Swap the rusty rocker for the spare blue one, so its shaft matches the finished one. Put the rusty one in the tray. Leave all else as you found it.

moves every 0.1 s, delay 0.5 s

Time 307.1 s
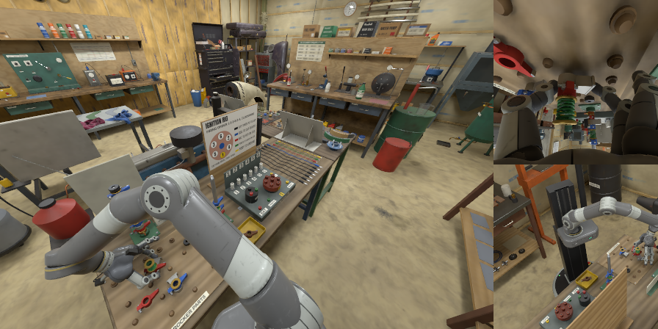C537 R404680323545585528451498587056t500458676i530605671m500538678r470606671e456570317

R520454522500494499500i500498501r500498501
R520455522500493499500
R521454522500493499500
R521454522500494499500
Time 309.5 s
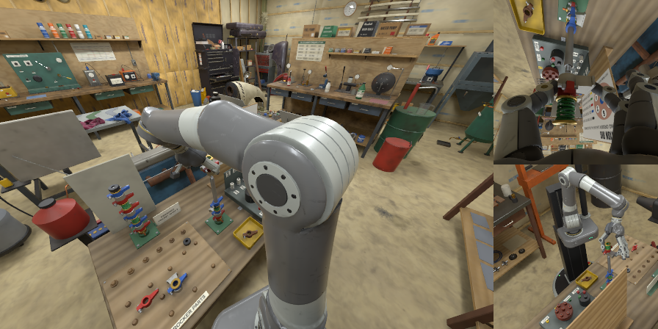C537 R459603384526585546415498552056t500458676i530597676m500538678r470597676e513529287

R500509500
R501507500
R501506499
R500506499
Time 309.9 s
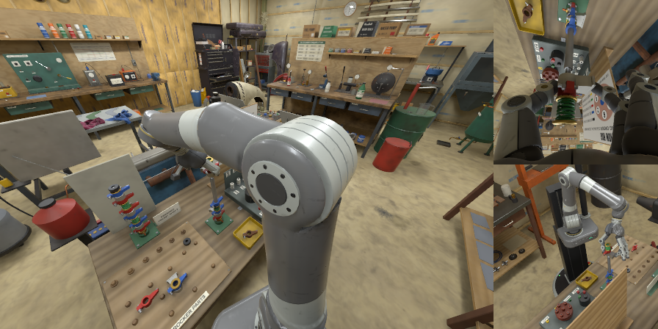C537 R459607384526585546415498552056t500458676i530597676m500538678r470597676e513529288

R500507500
R500509500
R500510500
R500510500
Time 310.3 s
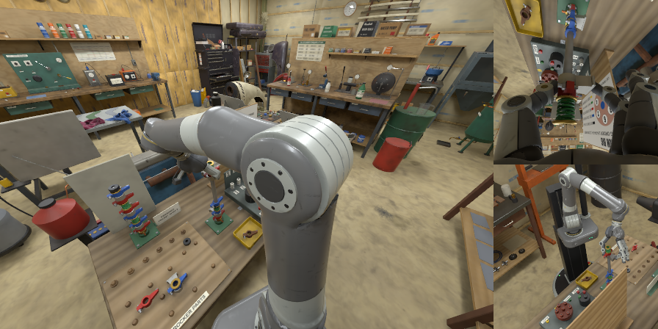C537 R459611384526585546415498552056t500458676i530597676m500538678r470597676e513529289

R500509500
R500510500
R500510500
R500510500
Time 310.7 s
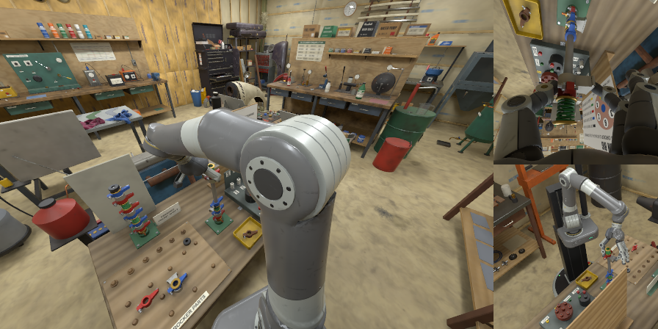C537 R459614384526585546415498552056t500458676i530597676m500538678r470597676e513529290

R500510500500499500500
R500510500
R500509500
R500510500
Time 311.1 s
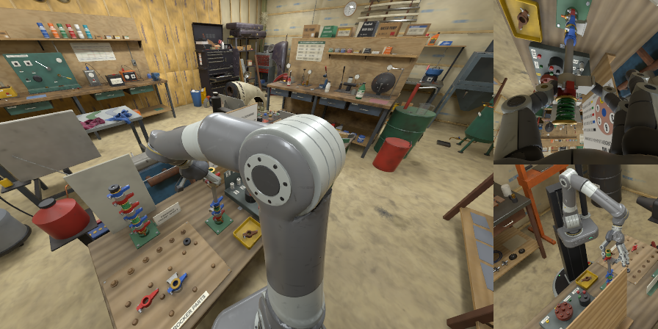C537 R459619384526585546415498552056t500458676i530597676m500538678r470597676e512530291

R500510500
R500510500
R500511500
R500513500
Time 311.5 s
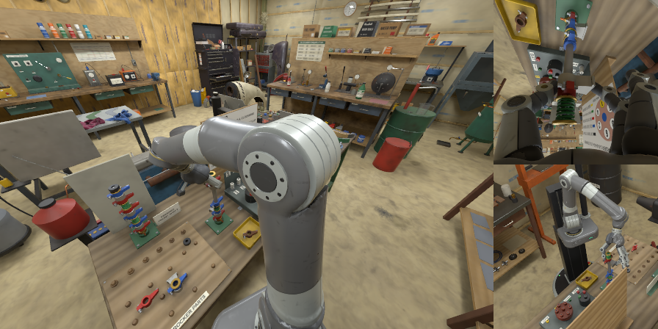C537 R459624384526585546414498552056t500458676i530597676m500538678r470597676e512530293

R500520500
R500528500
R500529500e497505518
R500524500
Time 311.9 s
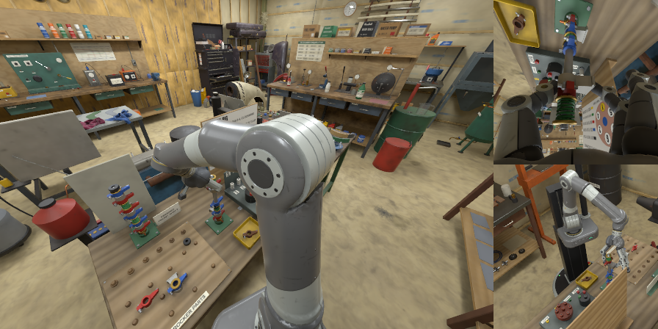C537 R459629384526585546414498552056t500458676i530597676m500538678r470597676e511531295

R500517500
R500511499
R500505500
hold
